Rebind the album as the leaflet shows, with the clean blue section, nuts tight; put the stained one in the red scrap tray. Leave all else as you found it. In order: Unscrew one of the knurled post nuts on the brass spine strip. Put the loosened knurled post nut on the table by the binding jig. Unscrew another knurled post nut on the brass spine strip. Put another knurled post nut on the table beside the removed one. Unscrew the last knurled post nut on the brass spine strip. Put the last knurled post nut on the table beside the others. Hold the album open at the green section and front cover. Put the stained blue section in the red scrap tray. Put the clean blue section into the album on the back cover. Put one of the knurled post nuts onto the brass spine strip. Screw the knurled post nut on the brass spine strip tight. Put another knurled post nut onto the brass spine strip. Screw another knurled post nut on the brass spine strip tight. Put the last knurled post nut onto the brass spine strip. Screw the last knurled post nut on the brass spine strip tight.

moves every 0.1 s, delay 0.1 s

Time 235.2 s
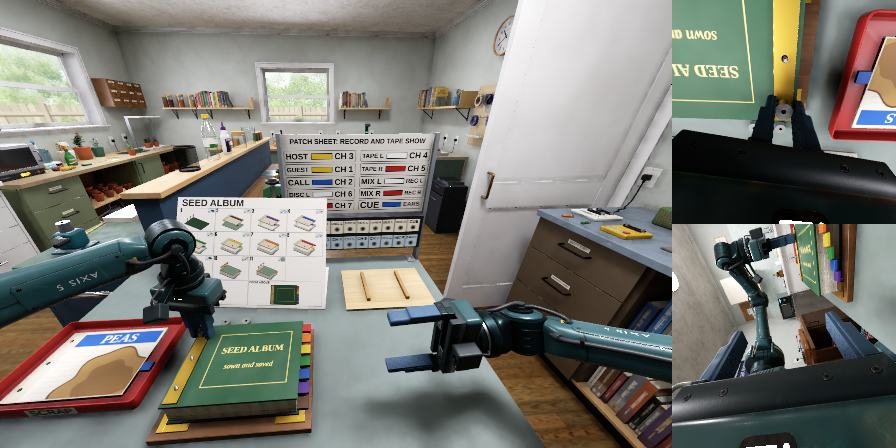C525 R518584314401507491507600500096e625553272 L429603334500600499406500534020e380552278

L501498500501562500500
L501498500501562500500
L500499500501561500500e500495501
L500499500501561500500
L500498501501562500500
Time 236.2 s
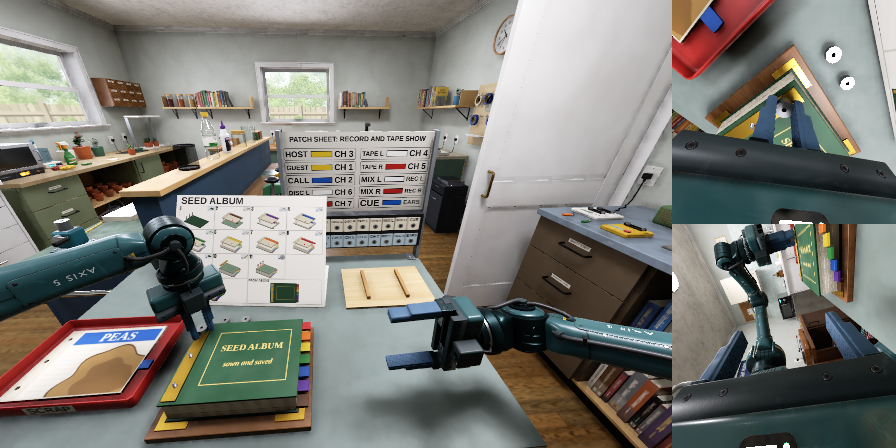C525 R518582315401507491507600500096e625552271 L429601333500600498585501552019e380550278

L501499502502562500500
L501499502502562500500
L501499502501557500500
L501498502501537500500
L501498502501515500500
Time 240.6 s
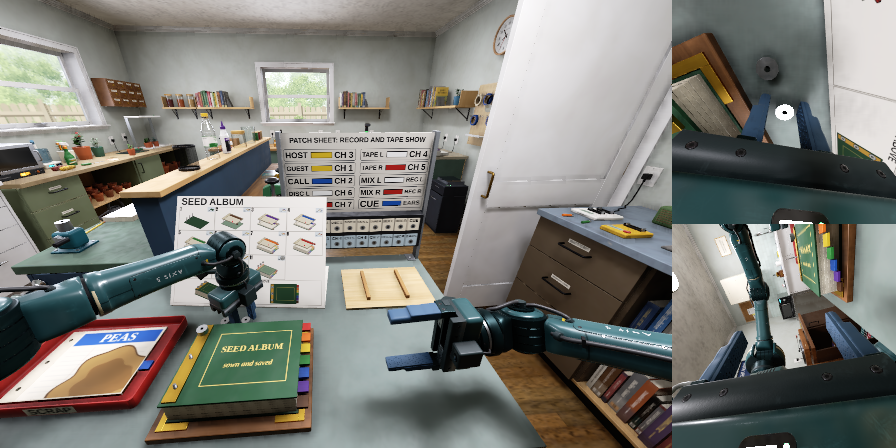C525 R518583315401507491507600500096e625553271 L440619355500600500547500588033e398558294

hold
hold
hold
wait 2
L500490500500475500500
L500478500499451500500
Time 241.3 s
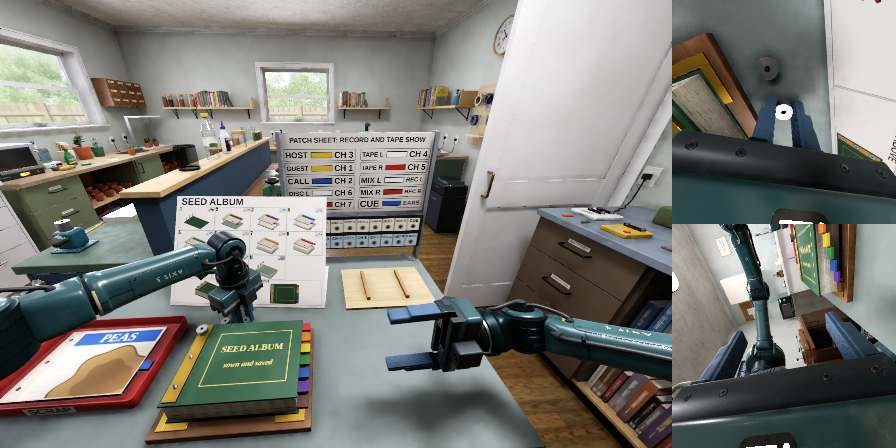C525 R518583314401507491507600500096e625553271 L440618355500600500535500593019e398558294

L500466500499441499500
L500461500499441499500
L499459498499441500500
L499461495499440500500
L498471486499440499500
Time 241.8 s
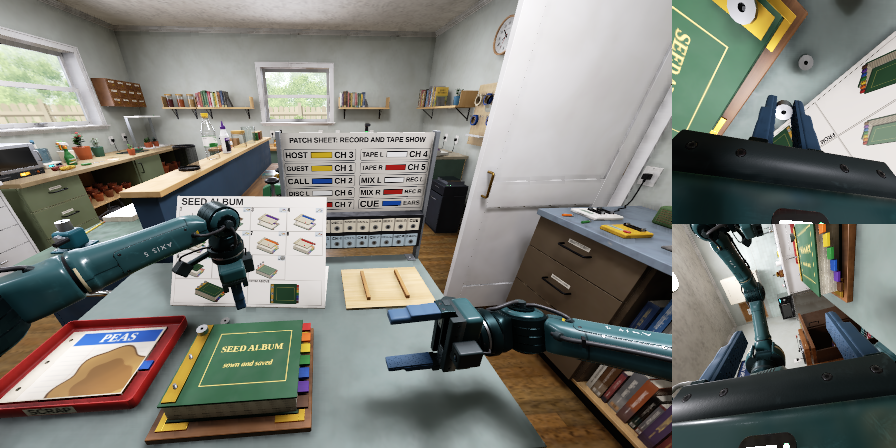C525 R518583315401507491507600500096e625552271 L440598354500600500434500575019e396550294

L496481477499440499500
L494491466499441500500
L492497459499441500500e474499477
L492500456499440499500e473500474
L492500455499440499500e474498473
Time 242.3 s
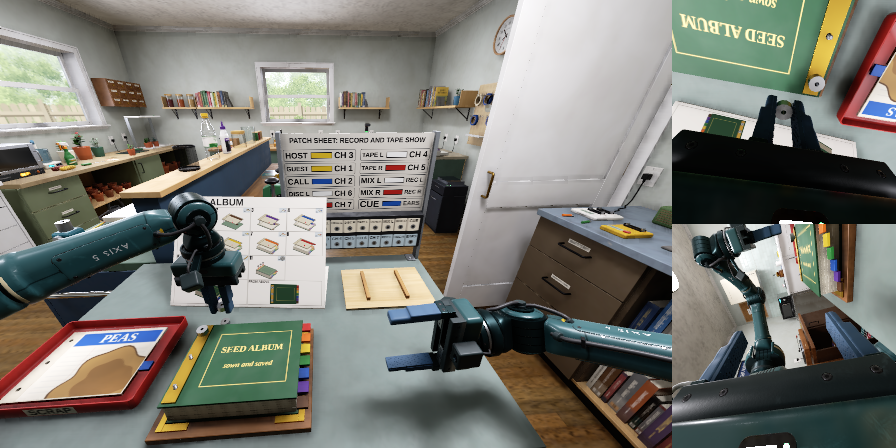C525 R518583315401507491507600500096e625553272 L437593336500600501403500476019e385549283

L492501455498440499500
L492500455498441499500
L492500458498441499500
L492501461498440499500
L494501469499440499500
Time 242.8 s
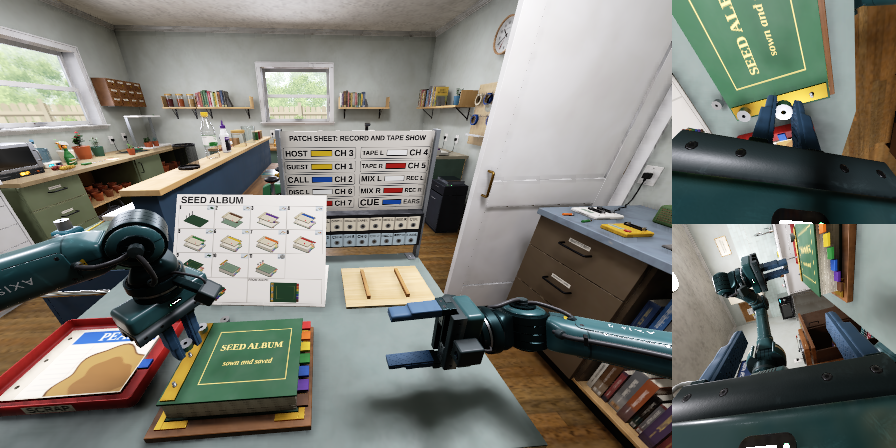C525 R518582315401507491507600500096e625552271 L433592313500600500477500403019e374548269

L496500478499444499500
L498500489499465499500
L500500497499487500500
hold
hold
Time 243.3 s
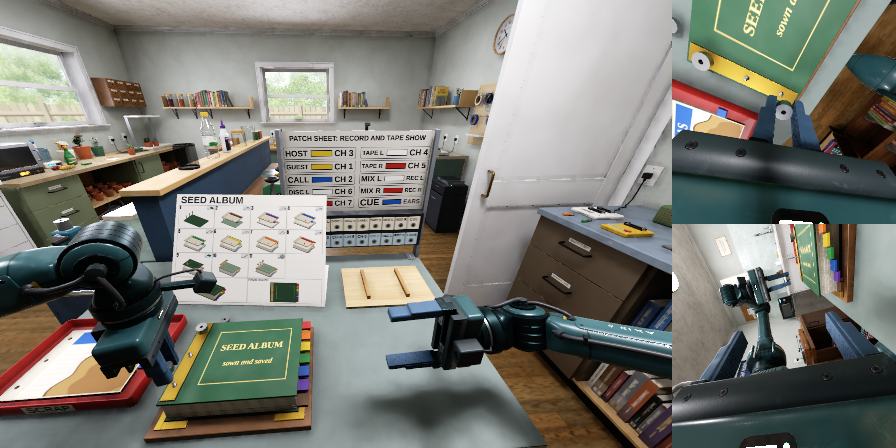C525 R518582315401507491507600500096e625552271 L432592307500600500530500404019e372548265

L498508501500499499500
L497516502500498499500
L497516502500498500500
L499512501500499500500
L500510501
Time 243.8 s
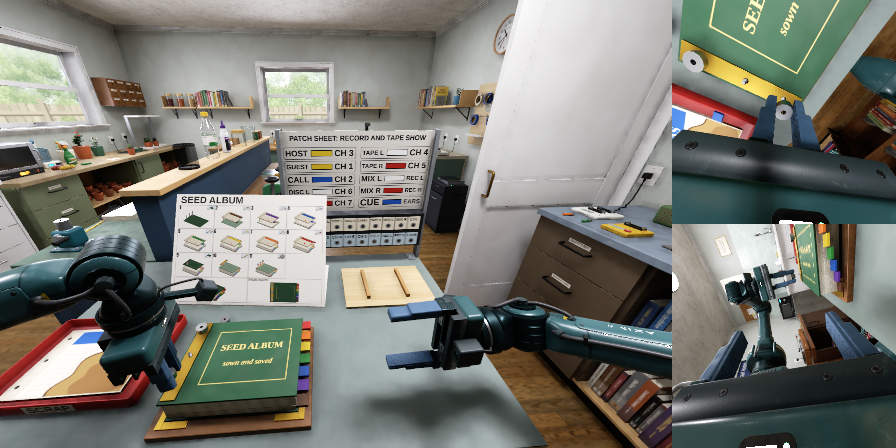C525 R518582315401507491507600500096e625552271 L431597308500600500532500405019e371550264

L500509500
L500505500
hold
hold
L499500500501525501500
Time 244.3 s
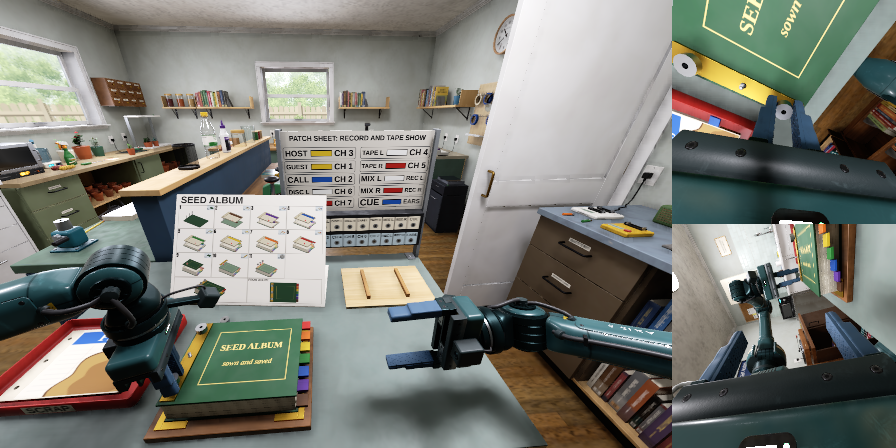C525 R518582315401507491507600500096e625552271 L431600308501600500532500405019e371551263

L499500500501550501500
L499500500501560501500
L499500501501561501500
L499500501502561501500e500496500
L499500502502560501500
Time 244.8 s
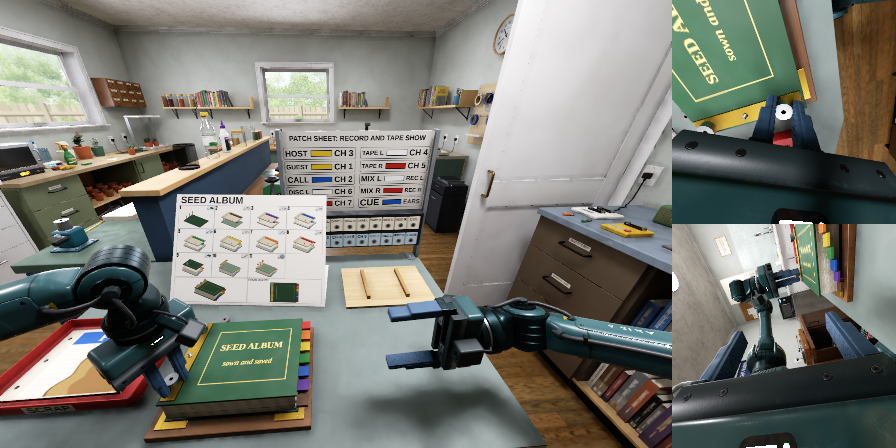C525 R518582315401507491507600500096e625552271 L431600307500600499436500423019e371551264

L499500502502561500500
L500500502502561500500
L500499502502561500500
L500499503502560500500
L501499503502562500500
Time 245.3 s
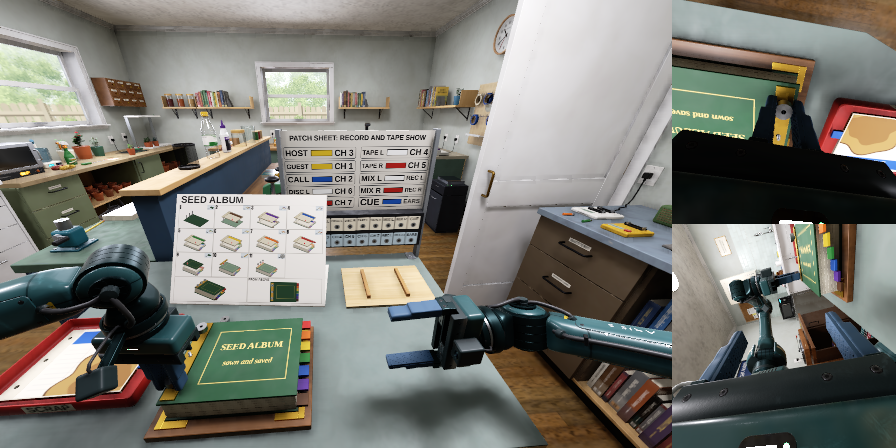C525 R518581315401507491507600500096e625552271 L431600307500600499401500513019e371551263

L501499503502562500500e501498501
L502499503502561500500
L502500502502561500500
L502500502502561500500
L503500502502561500500
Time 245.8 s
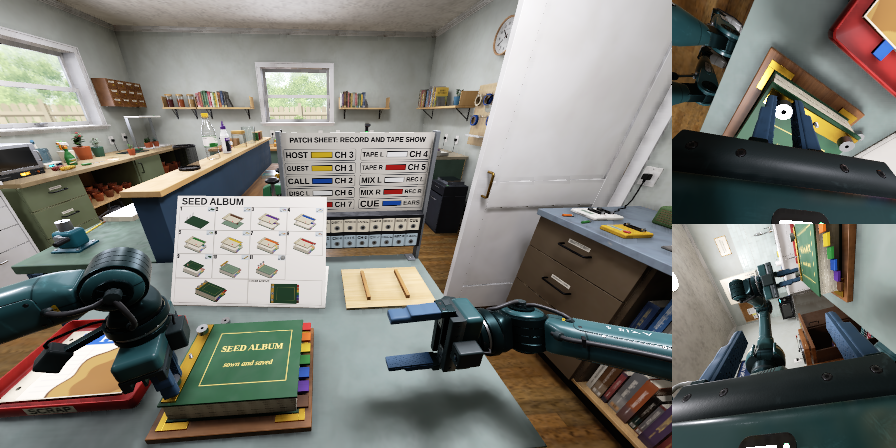C525 R518583315401507491507600500096e625552271 L431601308500600499480501598019e371552264

L503500501502561500500e500496501
L503500501501562500500
L503499501501561500500
L503500500501562499500
L503500500501561500500
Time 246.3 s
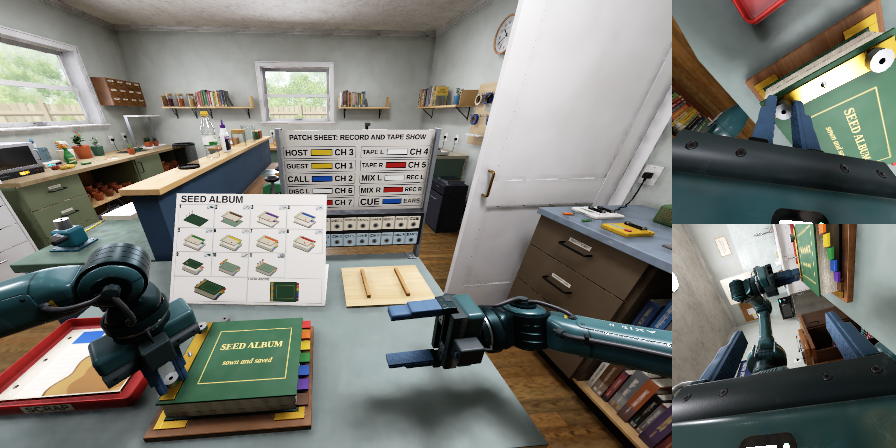C525 R518581315401508491508600500096e625552271 L431600308500600500579500561019e372550264

L502499500501561500500
L502500499501562500500
L502500499501562500500e499497499
L501500499501561500500
L501499499501557500500
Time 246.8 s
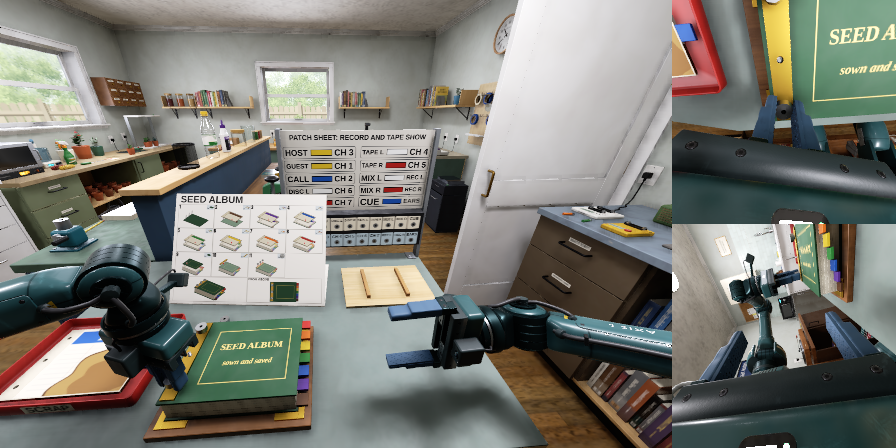C525 R518581315401507491507600500096e625552271 L431600308500600500594500466019e371550264

L501499499501537500500
L500500499500511500510
L500500499500478500507
L500499500499453500500
L500500501499441500500
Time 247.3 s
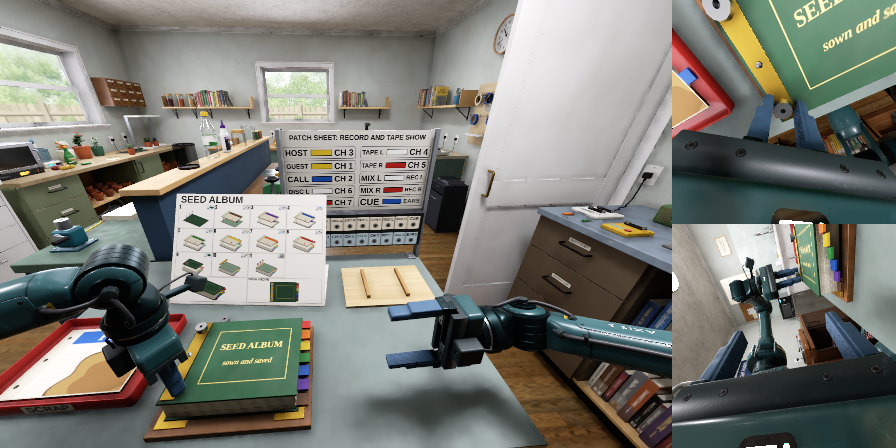C525 R518581315401507491507600500096e625552271 L431600308500600500585500447026e371550263

L500500501499439499500e500498500
L500500500499439499500
L500499500499438499500
L500500500499439499500
L500500500499439500500
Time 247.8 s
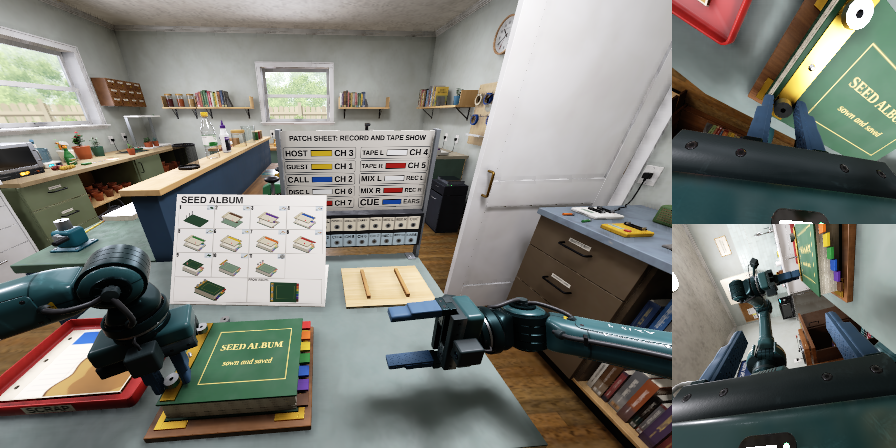C525 R518582315401507491507600500096e625552271 L431600308501600500585500553026e371551264

L500500500499439500500e499497500
L500500500499439499500
L500500500499439499500
L500500500499439499500
L500500500499439500500
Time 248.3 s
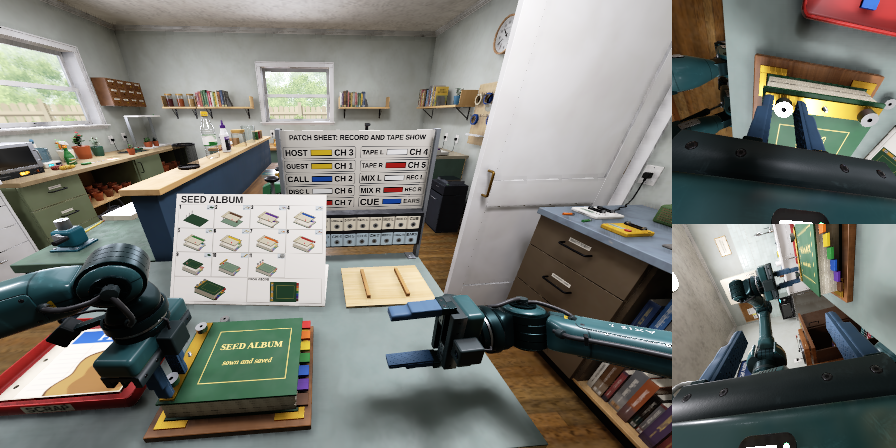C525 R518581315401507491507600500096e625552271 L431600308501600500488500599026e371550264

L500500500499439500500
L500500500499439499500
L500500500499439499500e499496499
L500500500499439500500
L500500500499439500500
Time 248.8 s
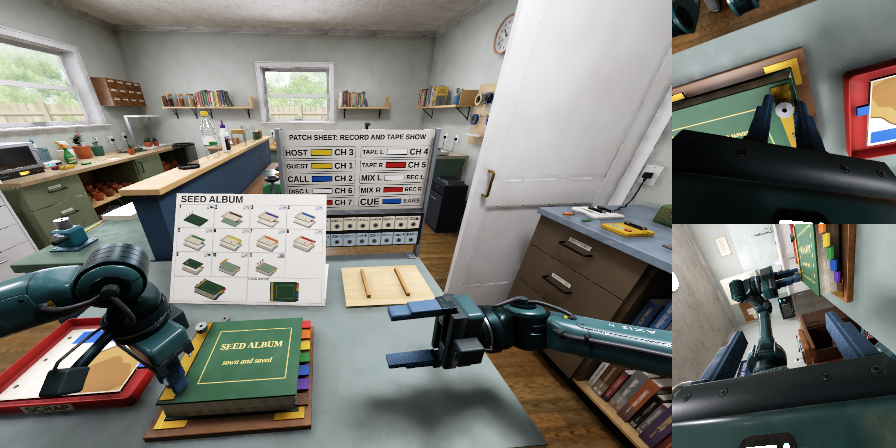C525 R518581315401507491507600500096e625552271 L431599308500600500402500522026e371550264

L500500500499439499500
L500500500499439499500
L500500500499439500500
L500500500499439500500
L500500500499438500500e500499500
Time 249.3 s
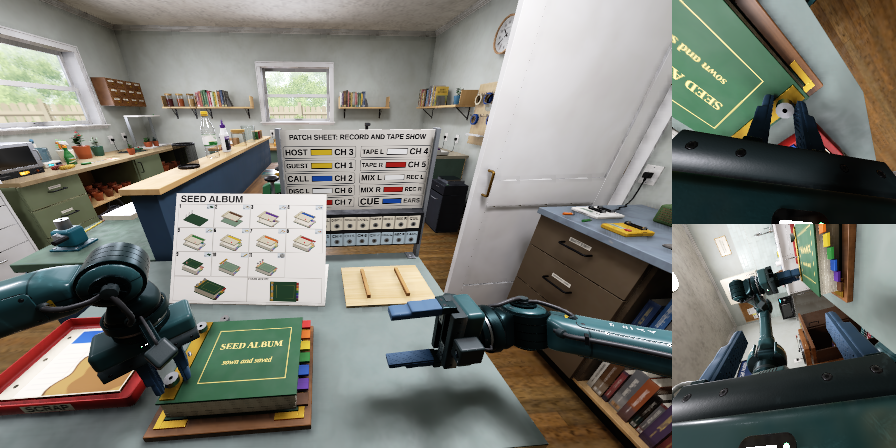C525 R518581315401507491507600500096e625552271 L431600308500600500438500422026e371551264

L500500500499439499500
L500500500499439499500
L500501500499442499500
L500500500499464500500
L500500500500487500500
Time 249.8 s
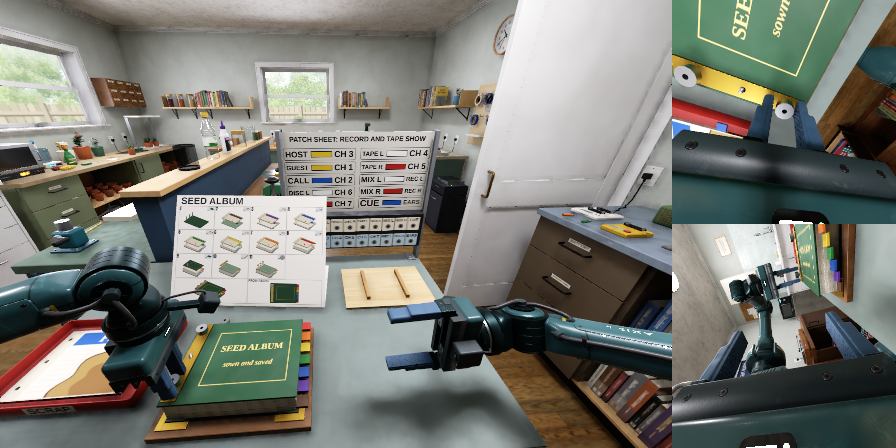C525 R518582314401507491507600500096e625552271 L431601308501600500527500404026e371552263

hold
L500500500500500500500
L500500500500500500489
L500500500500501500500
L500500500500505500500
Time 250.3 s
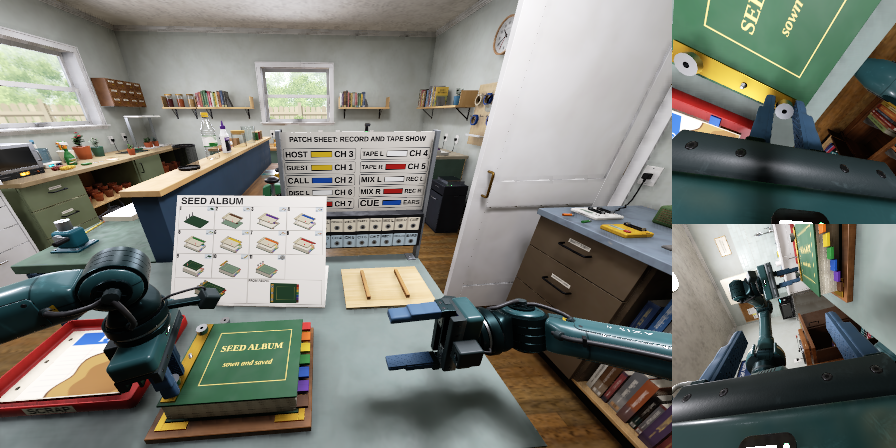C525 R518582315401507491507600500096e625552271 L431601308500600500532500405021e371552263

L500500500500526501500e500497501
L500500500501548501500
L500500500501558500494
L500500501501560500500
L500500501502561501500
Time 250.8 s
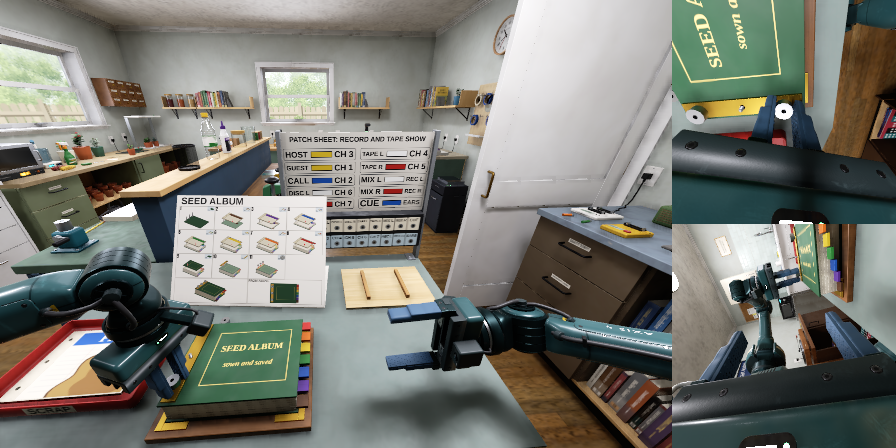C525 R518582315401507491507600500096e625552271 L431601308501600499454499411020e371552264

L500500501502561501500e499496500
L500500501502562500500
L501500501501561500500
L501500501502560500500
L501500502502562500500
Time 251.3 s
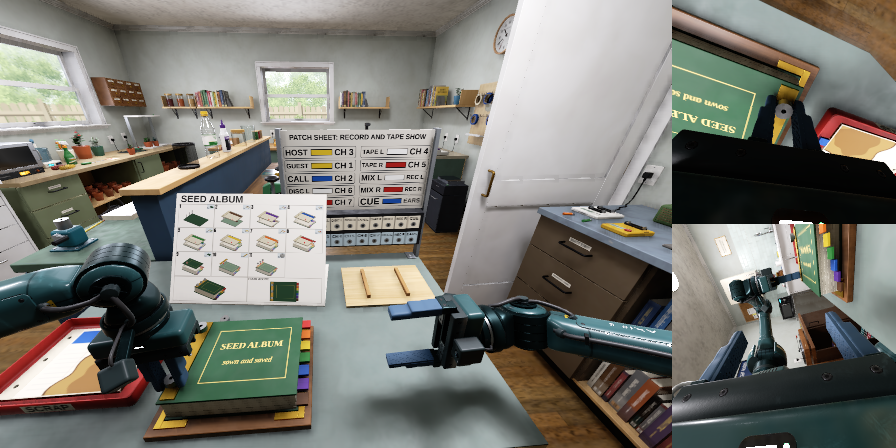C525 R518581315401508491507600500096e625552271 L431600307500600499400500491020e371550264

L501500502501561500500
L501500501501561500500
L501500501501561500500e500497500
L501500500501561500500
L501500500501562500500
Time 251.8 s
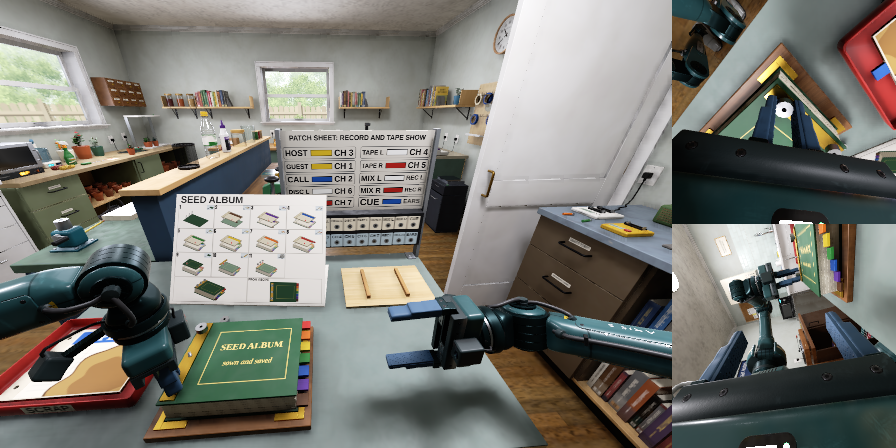C525 R518582315401507491507600500096e625552271 L431601308500600499459501591019e371551264

L501500500502560500500
L500500500502561501500
L500500501502561501500
L500500501501561501500e499496500
L500500501501561500500
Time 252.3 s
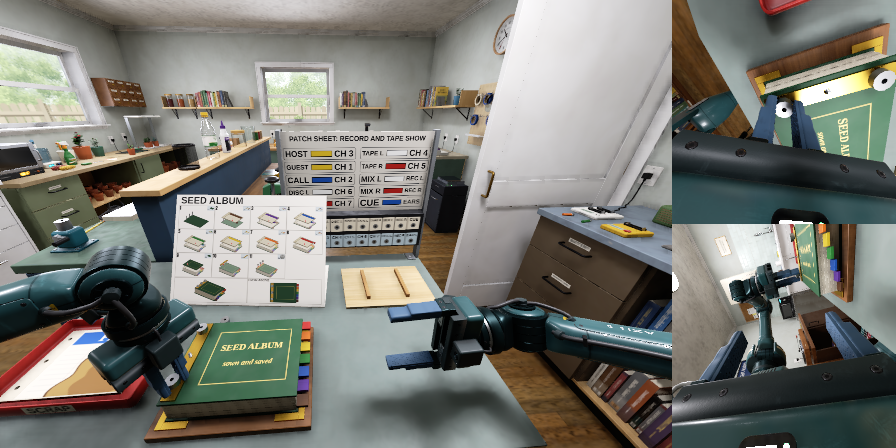C525 R518582315401507491507600500096e625552271 L431601308500600500555500584019e371552264

L500500501501561500500
L501500501502561500500
L501500501502561500500
L501500501502561500500
L501500501502562500500
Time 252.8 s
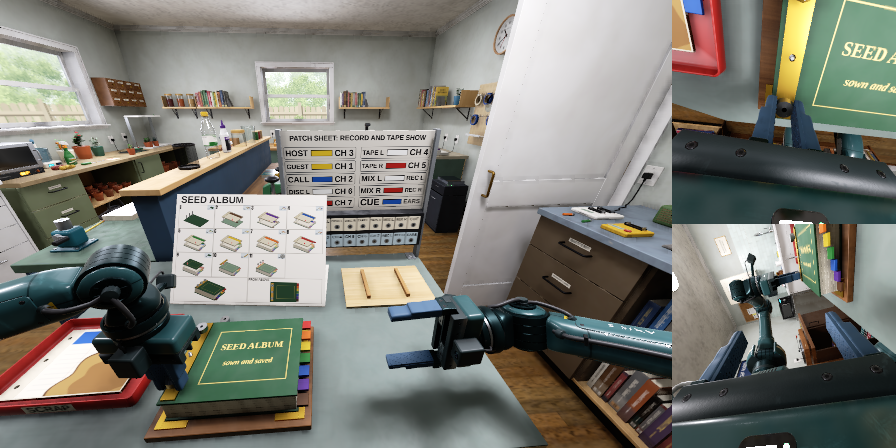C525 R518581315401507491507600500096e625552271 L431600307500600499599500487019e371551264

L501500501501557500500
L501500501501537500500e501498501
L502500501501511500510
L502500501500478500507
L502500501500453500500
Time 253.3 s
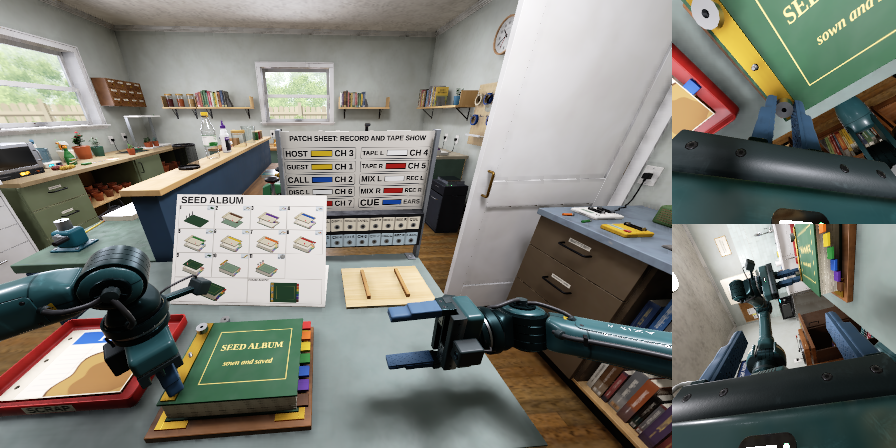C525 R518582315401507491507600500096e625552271 L431601308500600500574499433024e371551263

L500500500499441500500
L499500500499439499500e499497499
L499500500499439499500
L500499500499439499500
L500500500499438499500
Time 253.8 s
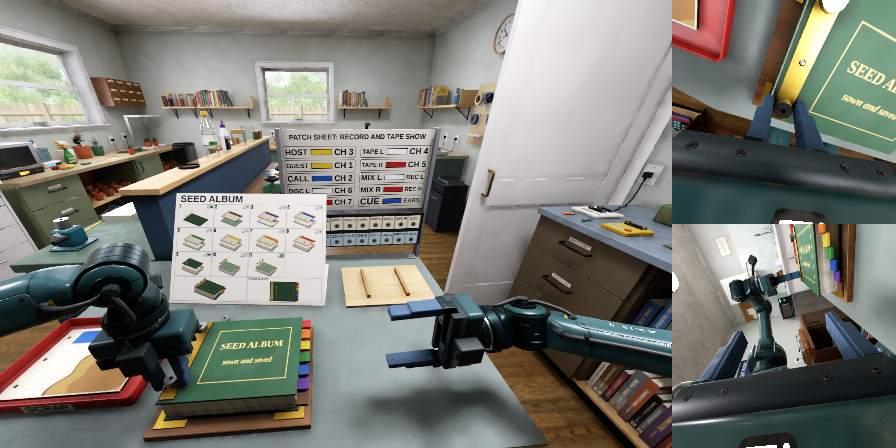C525 R518581315401507491507600500096e625552271 L431600308500600500595500533026e371550264

L500500500499438500500
L500500500499439500500
L500500500499440499500e500499499
L500500500500439499500
L500500500500438500500
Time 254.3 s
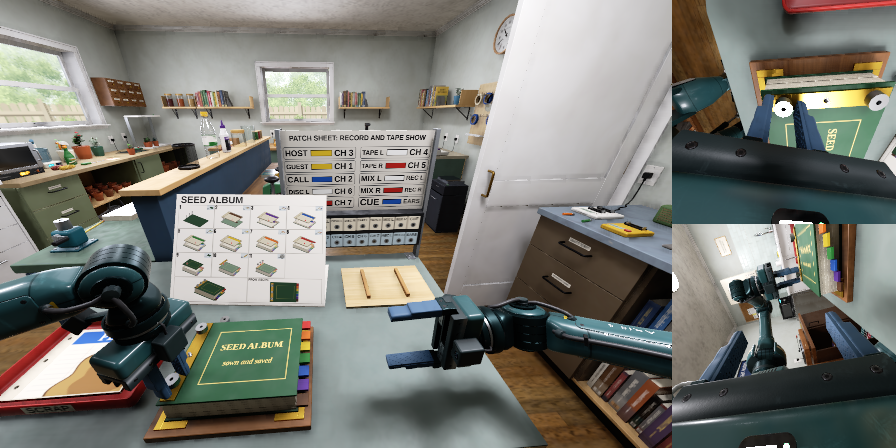C525 R518582315401507491507600500096e625552271 L431601308500600500500500600026e371551264

L500501499499439499500
L500500500499439499500e500499500
L500500500499439499500
L500499500499439499500
L500500500499439499500
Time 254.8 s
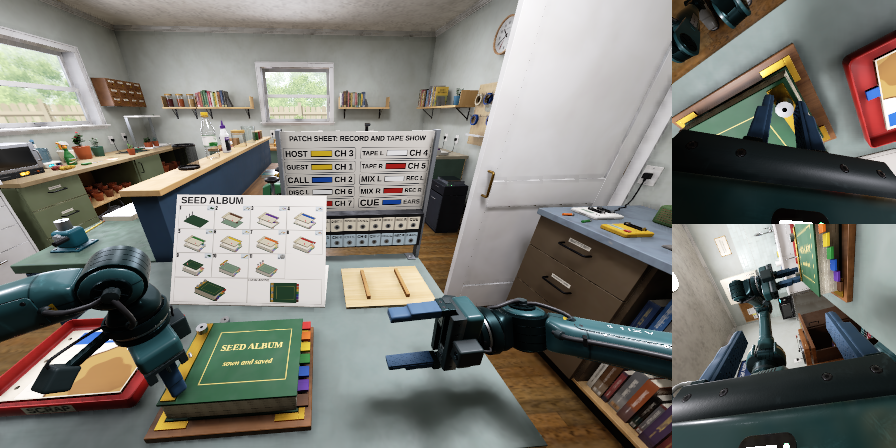C525 R518582315401507491507600500096e625552271 L431601308501600500415500553026e371551264

L500500500499438500500e500498501
L500500500499438500500
L500500500499440499500
L500500500499439499500
L500500500499439499500
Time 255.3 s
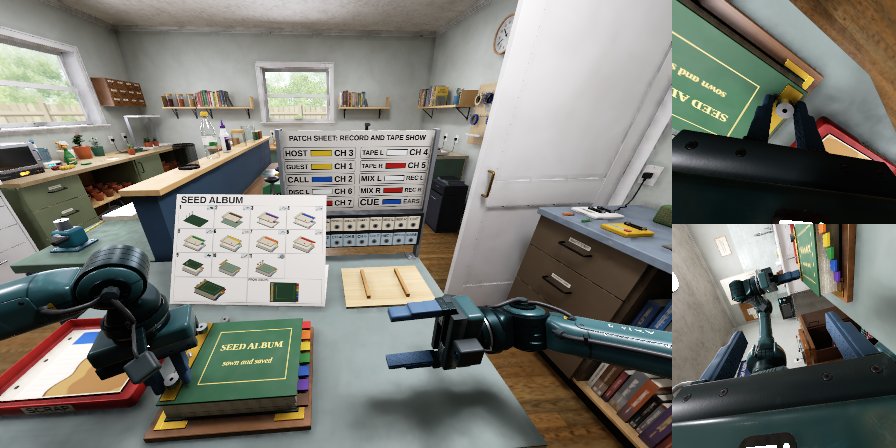C525 R518581315401507491507600500096e625552271 L431600308501600500422500437026e371551263

L500500500499440500500e499498500
L500500500499439500500
L500500500499438499500
L500500500499443499500
L500500500499464499500
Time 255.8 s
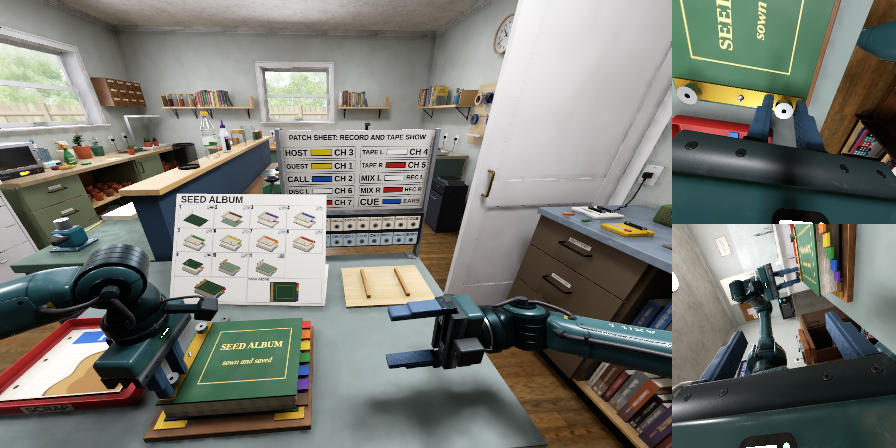C525 R518581315401507491507600500096e625552271 L431600308500600500520500402026e371551263

hold
L500500500500498500500
hold
L500500500500500500489
L500500500500501500500
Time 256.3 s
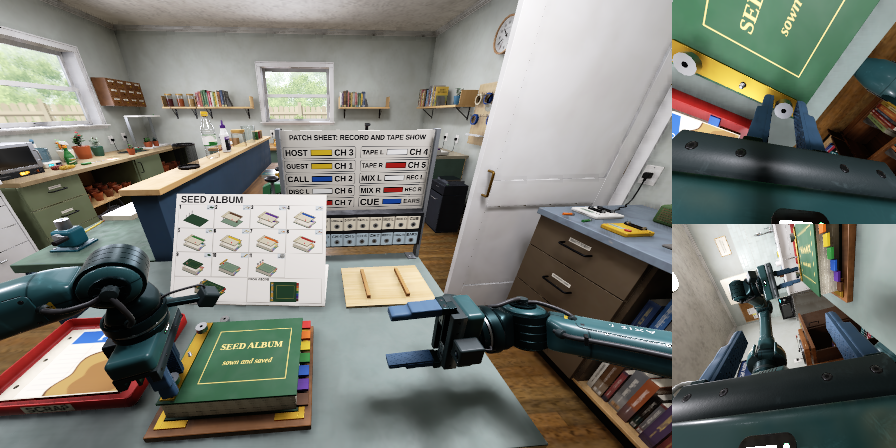C525 R518581315401507491507600500096e625552271 L431600308501600500532500405021e371551263

L500500500500505500500
L500500500500526501500
L500500500501548501494e501498501
L500500500501558500500
L500500501501560500500
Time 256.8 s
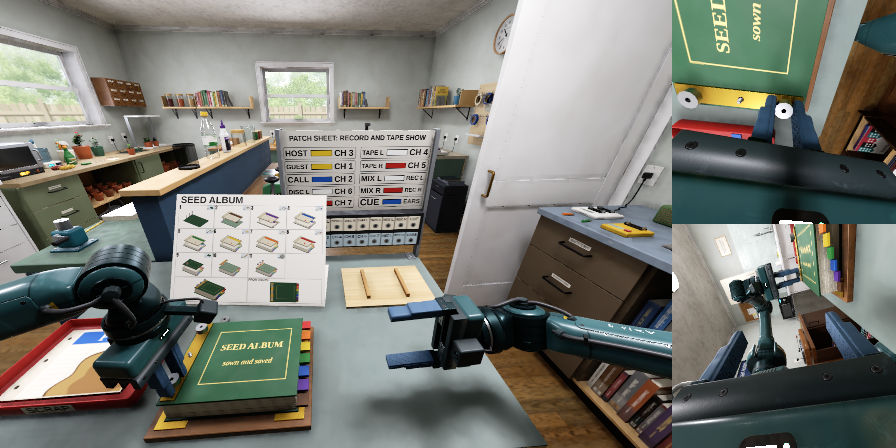C525 R518582315401507491507600500096e625552271 L431601308500600499485500401020e371552264

L500500501502561501500
L500500501502561501500e501498501
L500500501502560500500
L501500501501561500500
L501500501501561500500
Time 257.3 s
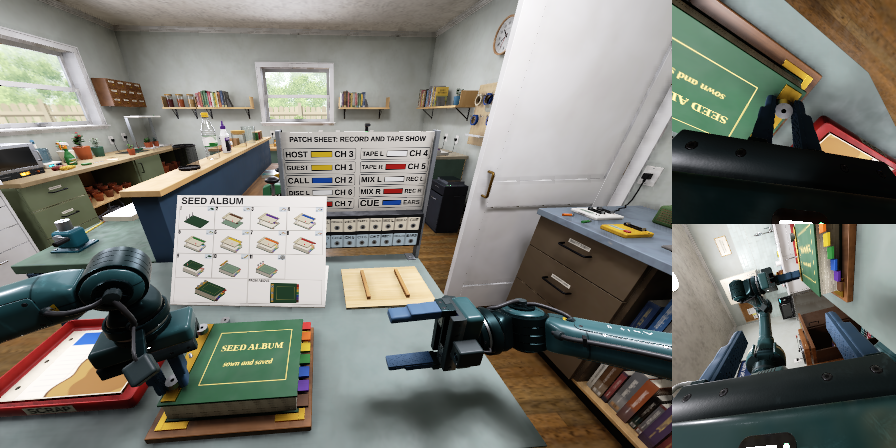C525 R518582315401507491507600500096e625552271 L431601308500600499402500480020e371552264

L501500501501561500500
L501500501502561500500e499497499
L501500501502561500500
L501500501501561500500
L502500501501561500500
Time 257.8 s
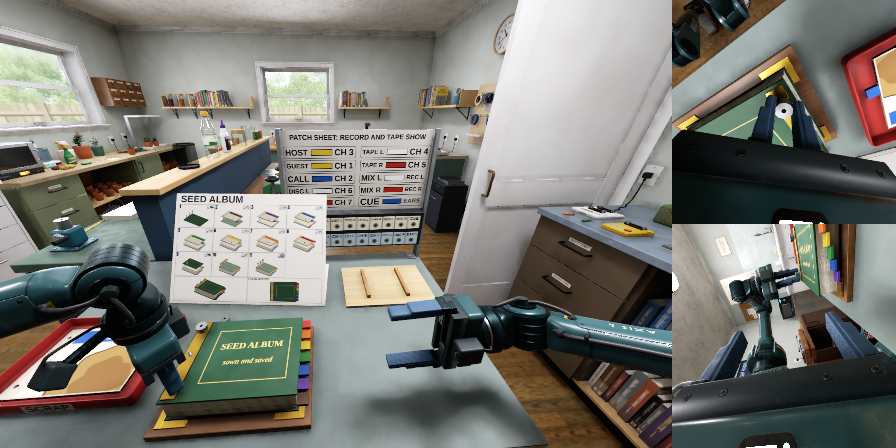C525 R518581315401507491507600500096e625552271 L431600308500600500431500572020e371550264

L502500501501561500500
L501500501501562500500
L500500500501561501500e500498500
L500500501501561501500
L500500501502560500500
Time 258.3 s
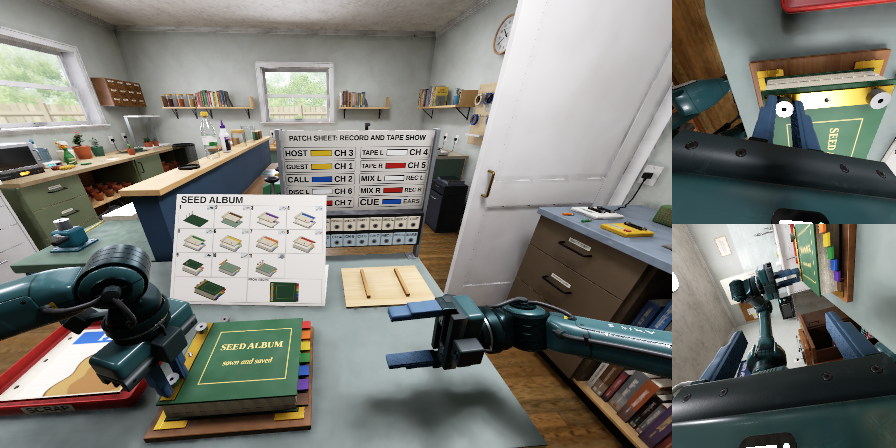C525 R518582315401507491507600500096e625552271 L431601308500600499535501594019e371551264

L500500501502561500500
L500500501502561500500
L500500501502561501500e500497500
L501500502502560501500
L501500502501561500500
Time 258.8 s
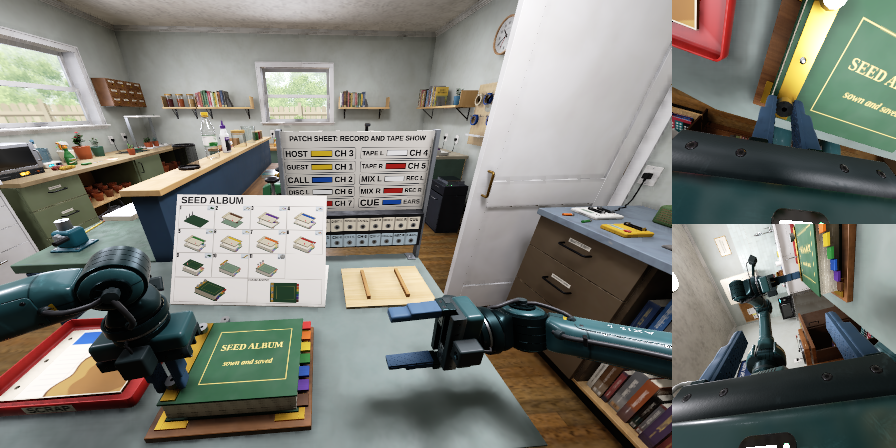C525 R518582315401507491507600500096e625552271 L431601308500600500600500499019e371551264

L501500502501561500500
L501500502501557500500
L501500501501537500500
L502500501501511500510
L502500501501478500507
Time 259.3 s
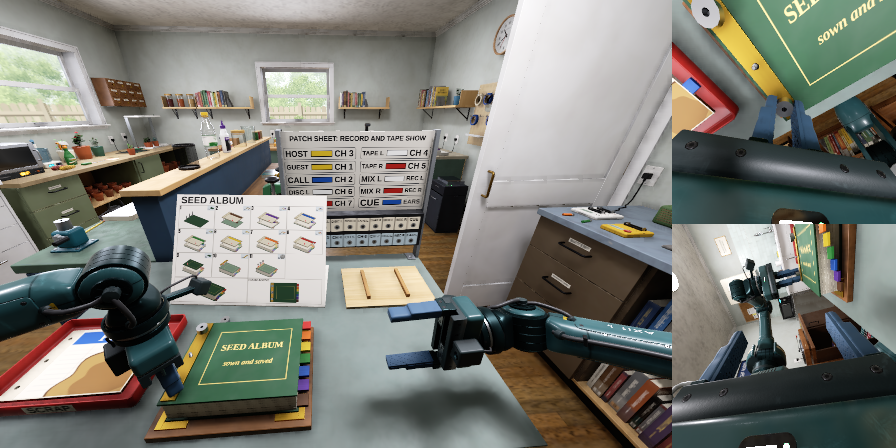C525 R518582315401507491507600500096e625552271 L431601308500600499571499429020e371551264

L501500500500453499500e500496500
L500500500499441499500
L499500500499438499500
L500500500499439499500
L500500500499439499500
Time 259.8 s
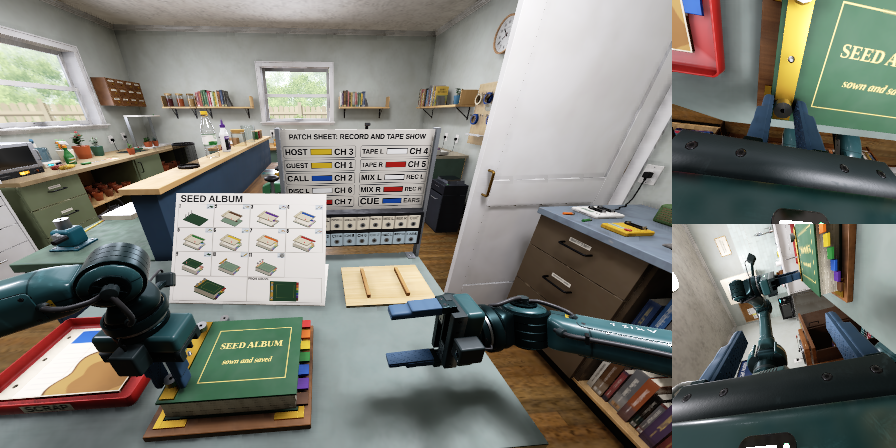C525 R518581315401507491507600500096e625552271 L431600308500600500597500522026e371550264

L500500500499439499500
L500500500499438499500
L500500500499439500500e499497500
L500500500499439500500
L500500500499439499500
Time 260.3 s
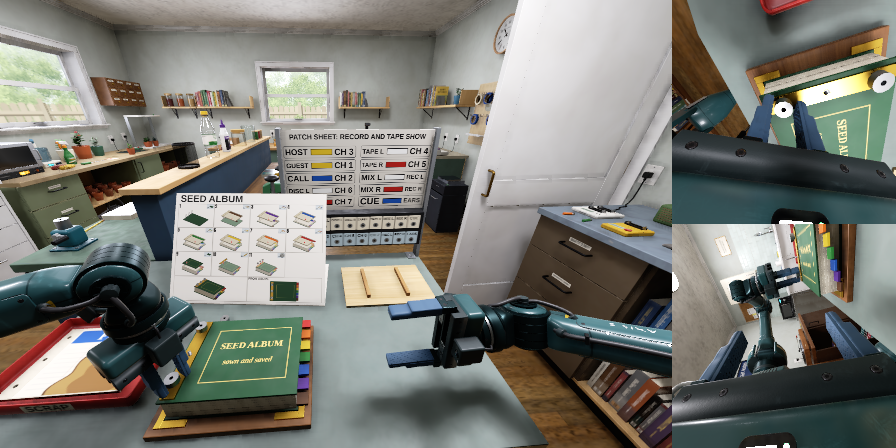C525 R518581315401507491507600500096e625552271 L431600308500600500522500597026e371549264

L500500500499439499500
L500500500499439499500
L500500500499439499500
L500500500499439500500e500499500
L500500500499439500500
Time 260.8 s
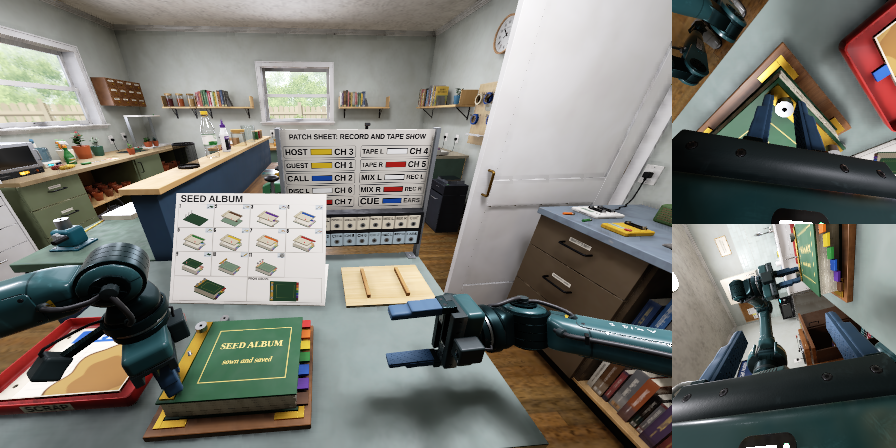C525 R518581315401507491507600500096e625552271 L431600308500600500422500562026e371551264

L500501500499439499500
L500501500499438499500
L500499500499438500500e500498501
L500500500499439500500
L500500500499439499500
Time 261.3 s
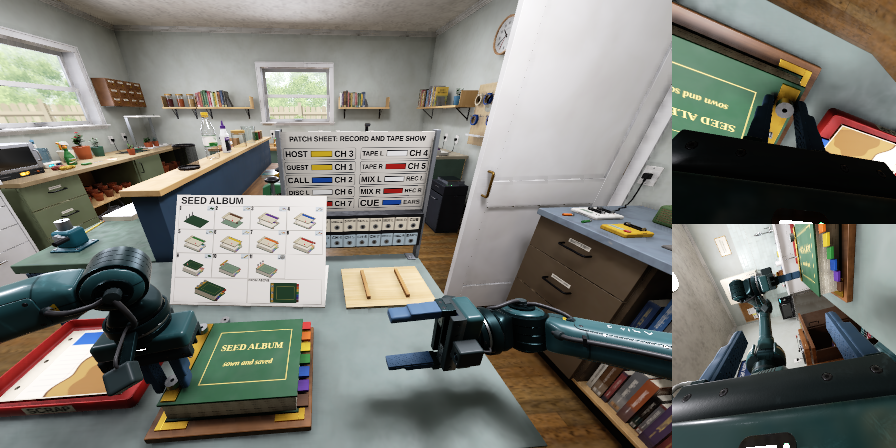C525 R518582315401507491507600500096e625552271 L431601308500600500410500457026e371551264

L500500500499439499500
L500500500499438500500
L500500500499439500500e500497501
L500500500499438499500
L500500500499443499500
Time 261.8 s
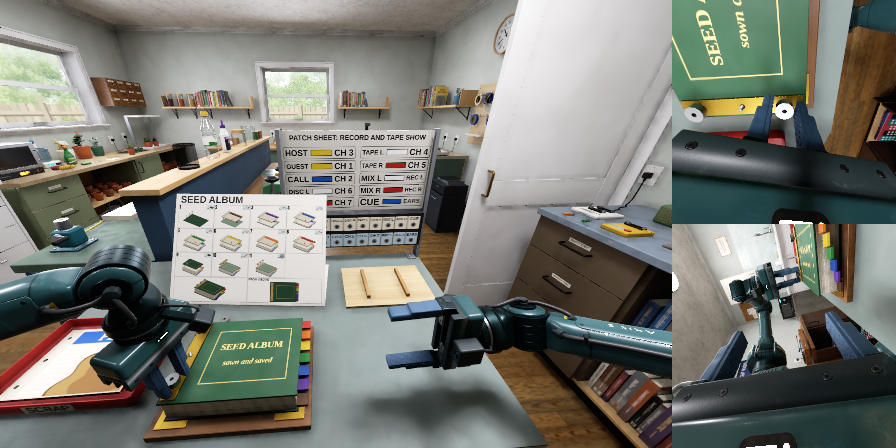C525 R518581315401507491507600500096e625552271 L431600308500600500500500400026e371550264

L500500500499463500500
hold
L500500500500498500500
hold
L500500500500500500489
L500500500500501500500
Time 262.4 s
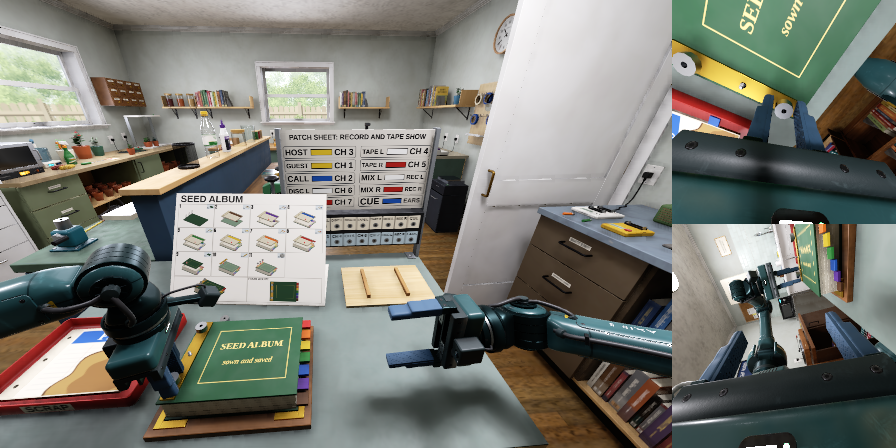C525 R518581315401507491507600500096e625552271 L431600308500600500532500405026e371550264

L500500500500506500500
L500500500501526500500
L500500500501547500500
L500500500501559501494
L500500500501561501500e500498500
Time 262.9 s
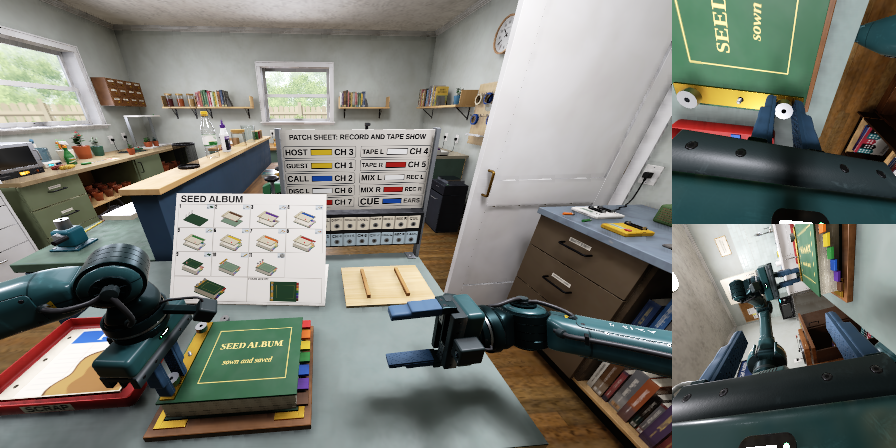C525 R518581315401507491507600500096e625552271 L431600308500600499475500403020e371551264

L500500501502562501500
L500500501502560500500
L500500501501561500500
L500500501501561500500
L501500501502561500500e500497500
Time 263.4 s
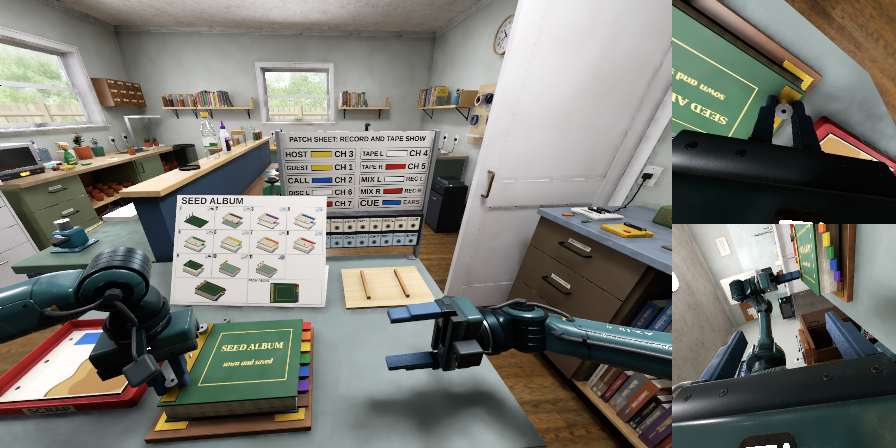C525 R518582315401507491507600500096e625552271 L431601308500600499405500469020e371552264

L501500501502562500500
L501500501501562500500
L501500501501561500500
L501500501502561500500
L501500501502561500500
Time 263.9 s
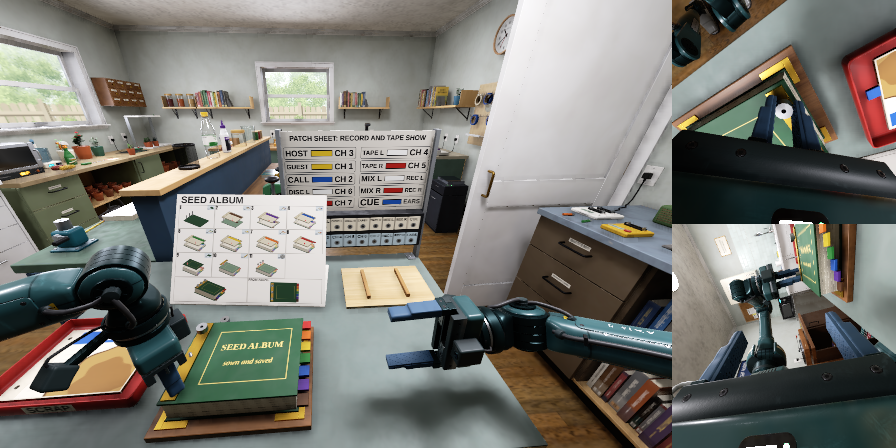C525 R518582315401507491507600500096e625552271 L431601308500600500440500580020e371551263

L502500501501561500500e500496501
L502500501501561501500
L502500501501561501500
L501500500501562500500
L500500501501560500500
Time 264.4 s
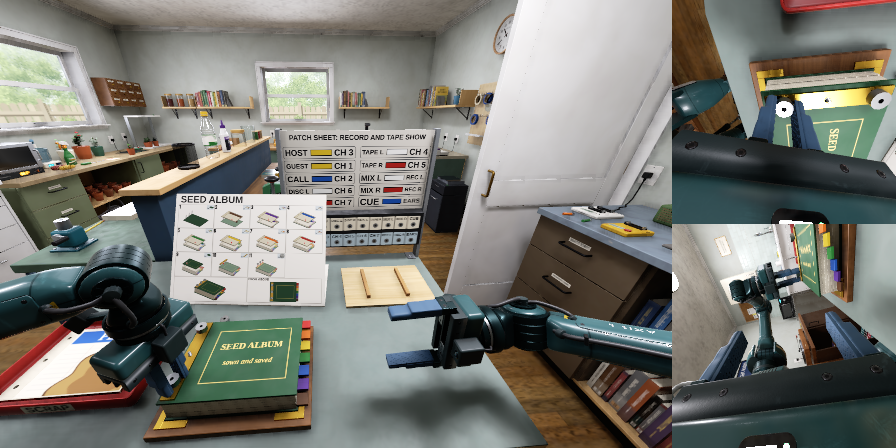C525 R518581315401507491507600500096e625552271 L431600308500600499535501594019e371550264

L500500501502561500500
L500500501502562500500
L500500501502561500500e501498500
L500500502502561500500
L501500502502561500500
